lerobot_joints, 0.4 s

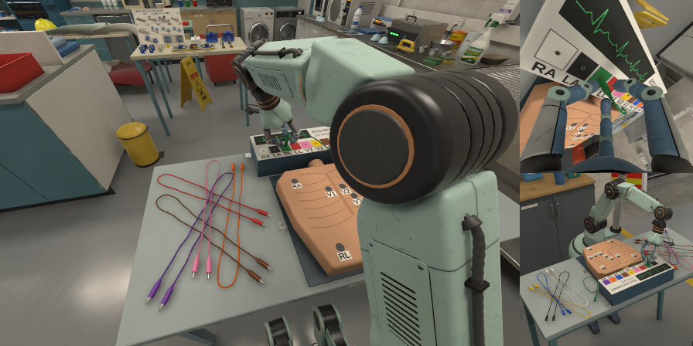R joints -12 18 72 -29 78 93, 557 -2 118, 11 -41 -90, 24 -87 43, 27, tips 0 -21 147, 19 10 146, -18 10 146. Torso joints 87. Base. Head -13 46. Camera 80 192 484, 68 -16 -72, -22 -97 0
{"j1.pos": -11.9, "j2.pos": 17.6, "j3.pos": 72.2, "j4.pos": -28.7, "j5.pos": 77.7, "j6.pos": 92.6, "grip.pos": 19, "thumb_x.pos": 0.0, "thumb_y.pos": -21.5, "thumb_z.pos": 147.0, "index_x.pos": 19.0, "index_y.pos": 10.3, "index_z.pos": 146.5, "middle_x.pos": -18.4, "middle_y.pos": 9.7, "middle_z.pos": 146.3, "t1.pos": 86.5, "forward.pos": 0.0, "left.pos": 0.0, "turn_left.pos": 0.0, "pan.pos": -12.9, "tilt.pos": 45.8}

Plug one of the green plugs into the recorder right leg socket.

{"j1.pos": -3.6, "j2.pos": 18.8, "j3.pos": 65.0, "j4.pos": -9.0, "j5.pos": 81.6, "j6.pos": 79.4, "grip.pos": 18, "thumb_x.pos": 0.0, "thumb_y.pos": -21.3, "thumb_z.pos": 147.0, "index_x.pos": 18.0, "index_y.pos": 10.5, "index_z.pos": 146.4, "middle_x.pos": -18.6, "middle_y.pos": 10.2, "middle_z.pos": 146.5, "t1.pos": 86.5, "forward.pos": -0.1, "left.pos": -0.1, "turn_left.pos": 0.0, "pan.pos": -12.8, "tilt.pos": 45.8}
